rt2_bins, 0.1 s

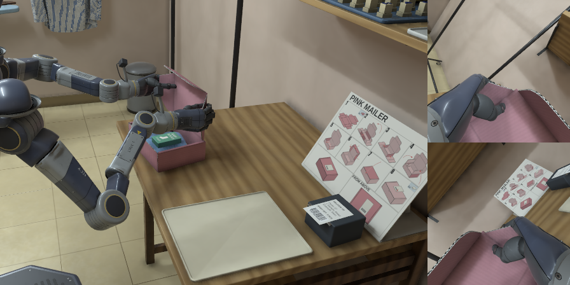R 675 -113 980, 80 60 -7, 60 -80 0, 6, tips 16 38 123, 21 59 125, 4 60 125, -13 60 122, -28 63 109. L 678 108 977, 77 -63 -8, -63 -78 0, 8, tips 15 -36 123, 21 -58 125, 4 -61 125, -13 -59 122, -27 -69 109. Base. Camera -49 -1252 1596, 49 72 -49, 84 -54 5

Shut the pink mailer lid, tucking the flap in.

0 128 128 128 129 128 132 242 128 129 128 128 128 128 128 128 128 128 128 128 128 128 128 127 128 128 129 128 125 239 128 128 128 128 128 128 128 128 128 128 128 128 128 128 128 128 128 128
